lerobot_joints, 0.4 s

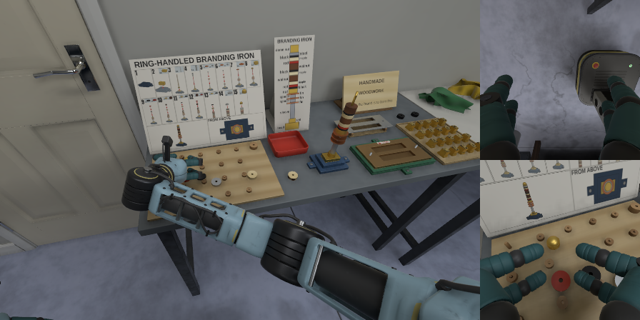R joints 46 -16 -57 65 -26 -88 165, 606 52 843, 80 -30 -52, -35 -94 1, 31, tips 19 -24 109, 19 24 109, -19 24 109, -19 -24 109. L joints 85 114 -105 144 -105 77 -59, 251 370 788, 0 0 -100, 0 -100 0, 112, tips 19 66 131, 19 -66 131, -19 -66 131, -19 66 131. Torso joints 599. Base. Head -12 45. Camera 132 -14 1302, 69 -15 -71, -21 -98 0
{"right_j1.pos": 45.9, "right_j2.pos": -15.7, "right_j3.pos": -57.4, "right_j4.pos": 64.8, "right_j5.pos": -26.3, "right_j6.pos": -88.4, "right_j7.pos": 164.6, "right_grip.pos": 28, "right_thumb_x.pos": 18.6, "right_thumb_y.pos": -23.9, "right_thumb_z.pos": 109.0, "right_index_x.pos": 18.6, "right_index_y.pos": 23.8, "right_index_z.pos": 108.9, "right_middle_x.pos": -18.6, "right_middle_y.pos": 23.9, "right_middle_z.pos": 108.8, "right_ring_x.pos": -18.6, "right_ring_y.pos": -23.8, "right_ring_z.pos": 108.9, "left_j1.pos": 84.7, "left_j2.pos": 113.9, "left_j3.pos": -105.1, "left_j4.pos": 143.7, "left_j5.pos": -105.1, "left_j6.pos": 76.6, "left_j7.pos": -58.7, "left_grip.pos": 100, "left_thumb_x.pos": 18.6, "left_thumb_y.pos": 66.1, "left_thumb_z.pos": 131.0, "left_index_x.pos": 18.6, "left_index_y.pos": -66.1, "left_index_z.pos": 131.0, "left_middle_x.pos": -18.6, "left_middle_y.pos": -66.1, "left_middle_z.pos": 131.0, "left_ring_x.pos": -18.6, "left_ring_y.pos": 66.1, "left_ring_z.pos": 131.0, "t1.pos": 598.9, "forward.pos": 0.0, "left.pos": 0.0, "turn_left.pos": 0.0, "pan.pos": -11.9, "tilt.pos": 44.9}

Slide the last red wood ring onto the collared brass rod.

{"right_j1.pos": 45.7, "right_j2.pos": -15.4, "right_j3.pos": -57.4, "right_j4.pos": 64.9, "right_j5.pos": -26.0, "right_j6.pos": -87.9, "right_j7.pos": 164.6, "right_grip.pos": 28, "right_thumb_x.pos": 18.5, "right_thumb_y.pos": -23.8, "right_thumb_z.pos": 108.5, "right_index_x.pos": 18.6, "right_index_y.pos": 24.0, "right_index_z.pos": 109.0, "right_middle_x.pos": -18.6, "right_middle_y.pos": 23.7, "right_middle_z.pos": 108.6, "right_ring_x.pos": -18.6, "right_ring_y.pos": -23.6, "right_ring_z.pos": 108.6, "left_j1.pos": 84.7, "left_j2.pos": 113.9, "left_j3.pos": -105.1, "left_j4.pos": 143.7, "left_j5.pos": -105.0, "left_j6.pos": 76.6, "left_j7.pos": -58.7, "left_grip.pos": 100, "left_thumb_x.pos": 18.6, "left_thumb_y.pos": 66.1, "left_thumb_z.pos": 131.0, "left_index_x.pos": 18.6, "left_index_y.pos": -66.1, "left_index_z.pos": 131.0, "left_middle_x.pos": -18.6, "left_middle_y.pos": -66.1, "left_middle_z.pos": 131.0, "left_ring_x.pos": -18.6, "left_ring_y.pos": 66.1, "left_ring_z.pos": 131.0, "t1.pos": 598.9, "forward.pos": 0.0, "left.pos": 0.0, "turn_left.pos": 0.0, "pan.pos": -11.9, "tilt.pos": 44.9}
